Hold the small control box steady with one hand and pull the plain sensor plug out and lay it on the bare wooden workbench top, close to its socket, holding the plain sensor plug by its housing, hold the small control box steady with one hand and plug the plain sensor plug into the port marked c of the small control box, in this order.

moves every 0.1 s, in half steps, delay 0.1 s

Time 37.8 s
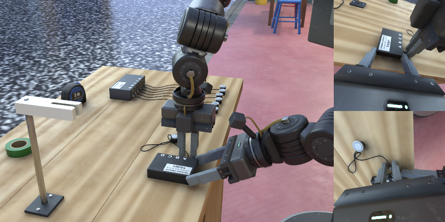C524 R513614435500600500595500470015e532523490 L514611418417549526530500595069e610542361

R500500500500500500497
hold
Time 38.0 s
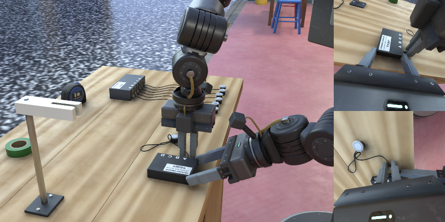C524 R513614435500600500595500470012e532523490 L514611418417549526530500595069e610542361

R500500500500500500497
hold
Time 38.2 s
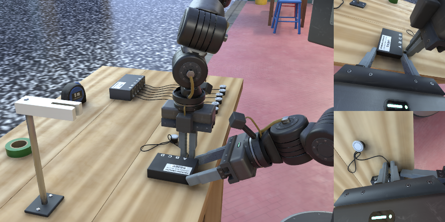C524 R513614435500600500595500470009e532523490 L514611418417549526530500595069e610542361

hold
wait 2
R500504500
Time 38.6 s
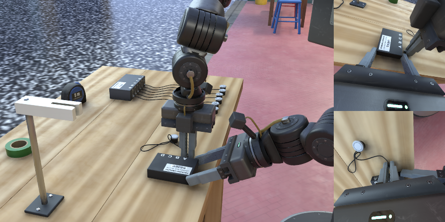C524 R513614435500600500595500470006e532523490 L514611418417549526530500595069e610542361

hold
R500506500
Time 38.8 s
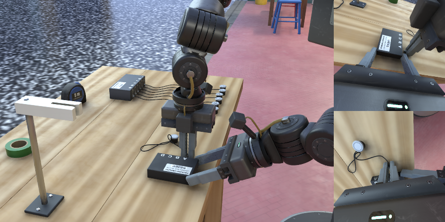C524 R513614435500600500595500470006e532524490 L514611418417549526530500595069e610541361

hold
hold
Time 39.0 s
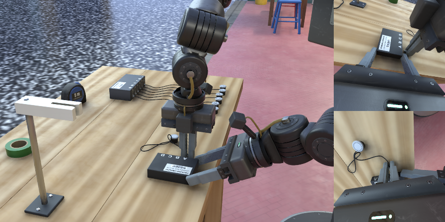C524 R513614435500600500595500470006e532524490 L514611418417549526530500595069e610542361

R496496502
R490490502
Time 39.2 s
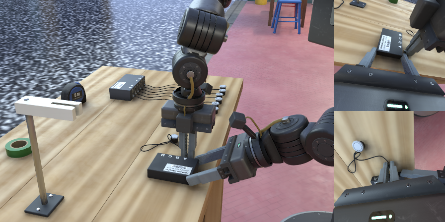C524 R513614435500600500595500470006e532524490 L514611418417549526530500595069e610542361

R479488503500500500490
R472494505
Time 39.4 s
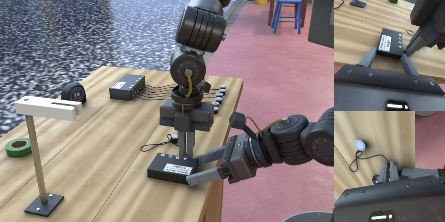C524 R511613436500600500595500470006e532523490 L514611418417549526530500595069e610542361

R468496504
R470498501
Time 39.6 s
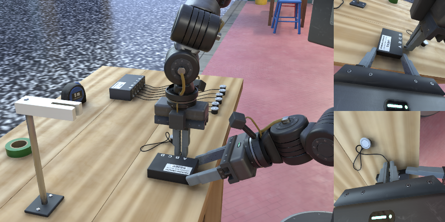C524 R508613436500600500595500470006e532523489 L514611418417549527530500595069e610542361

R480498496
R491500492
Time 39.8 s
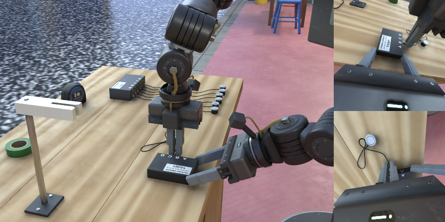C524 R506612436500600500595500470006e533524488 L514611418417549526530500595069e610542361

hold
hold
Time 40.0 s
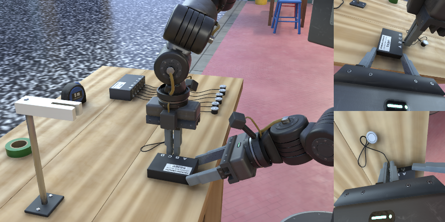C524 R505612435500600500595500470006e534524487 L514611418417549526530500595069e610542361

hold
R498500499
R498500496
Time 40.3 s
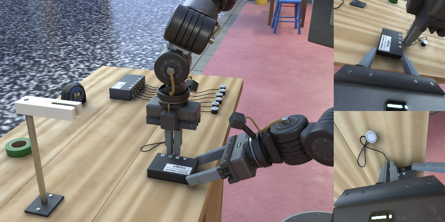C524 R505613435500600500595500470006e535524486 L514611418417549526530500595069e610541361

L502500501
R498500496 L500500503500502500500
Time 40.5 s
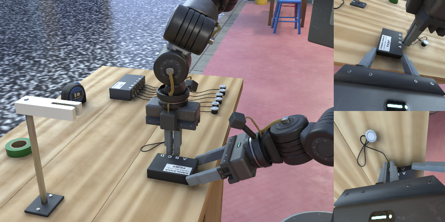C524 R504612435500600500595500470006e535525485 L514611418417549526530500595069e610542361

R498500496 L502500504
R498500493
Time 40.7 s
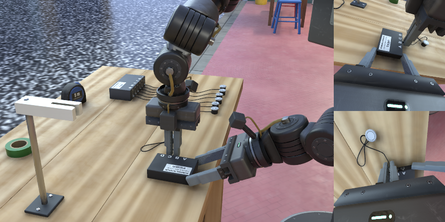C524 R504612435500600500595500470006e536525485 L514611418417549526530500595069e609542361

R498500493502500501500 L502500507502504501500
R498500493 L504500508
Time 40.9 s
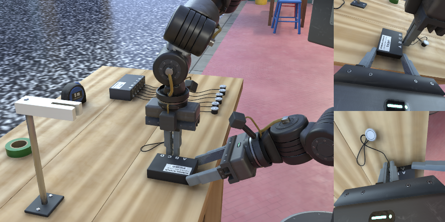C524 R504612434501600501595500470006e536525484 L514611418416549526529500596069e610542361

R499500492500502500500 L504500511
R498500490496504502500 L504500514500508500500
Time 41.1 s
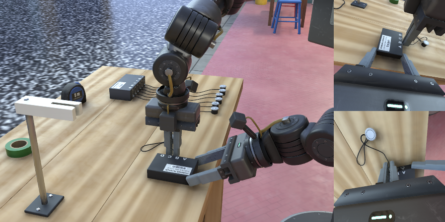C524 R504612434500600502595500470006e538526482 L514611418416548525529500596069e610542361

R498502490493502502500
R496500489493496502500 L504500517
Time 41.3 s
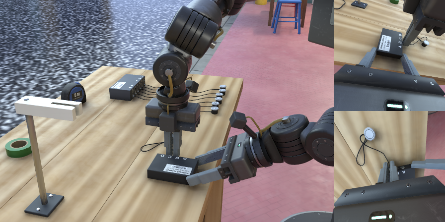C524 R504612434500600502595500469006e538526482 L514611418416548525529501596069e610542361

R495500491497496500500 L506500518503510500500
R496500489500496500500 L505500519
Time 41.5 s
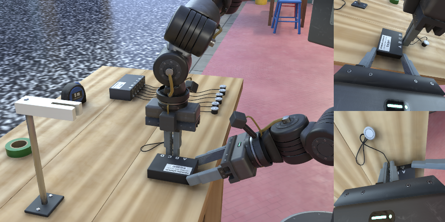C524 R504612434500600500595500470006e537526483 L514611418416548525529501596069e610542361

L506500521
R497500487499500502500
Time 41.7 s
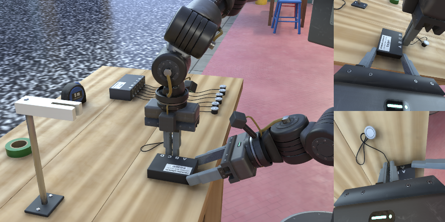C524 R504612433501600501596500471006e539526482 L514611418416548525529501596069e610542362

hold
hold
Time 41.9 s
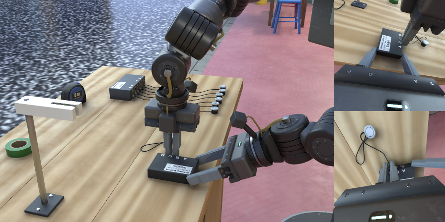C524 R504612433501600502595500470006e540527480 L515611418416548525529501596069e609542362

R498500490496500502500
hold
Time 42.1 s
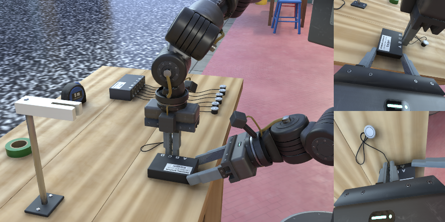C524 R504612433501600502595500470006e540527480 L515611418416548525529501596069e610542362

hold
hold
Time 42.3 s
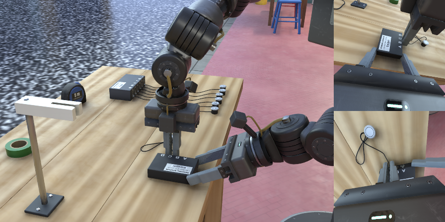C524 R504612433500600502595500470006e540527480 L515611418416548525529501596069e609542362

R500500494 L504500511
R500500497 L500500506503506500500
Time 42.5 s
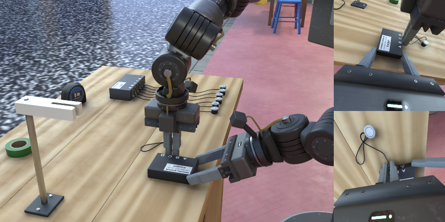C524 R504612433500600502595500470006e540527480 L515611418416548525529501596069e609542362

R500500500 L500500500
L500500497501502498500
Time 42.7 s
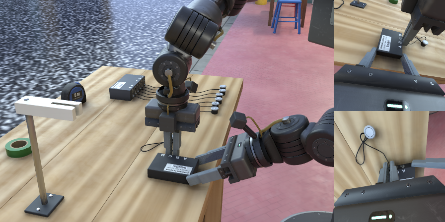C524 R504612433500600501595500470006e539526482 L515611418416548526530500595069e610542361

R500500500
L500500497
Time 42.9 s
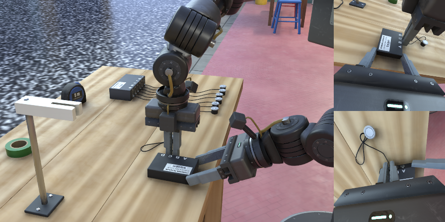C524 R504612433500600500595500470006e538526483 L514611418417548527531500595069e610542361

hold
L500500497500498500500
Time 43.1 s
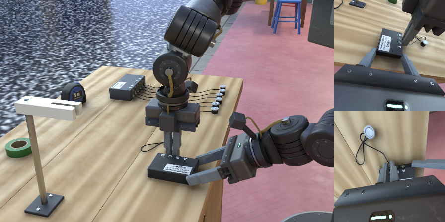C524 R504612433500600500595500470006e538526483 L514611418417548527531500595069e610542361

R500500503
hold
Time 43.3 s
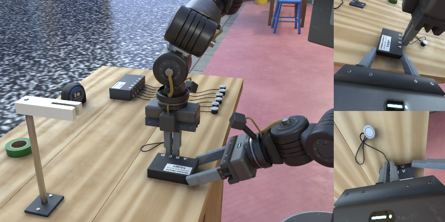C524 R504612433500600500595500470006e538526483 L514611418417548527531500595069e610542361

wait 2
R499500502 L500500500
R500500500500500500510
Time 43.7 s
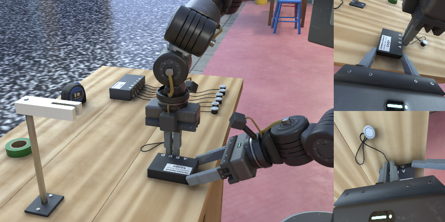C524 R504612433500600500595500470006e537526483 L514611418417548527531500595069e610542361

R500500500500500500507 L500500500500500500500
hold
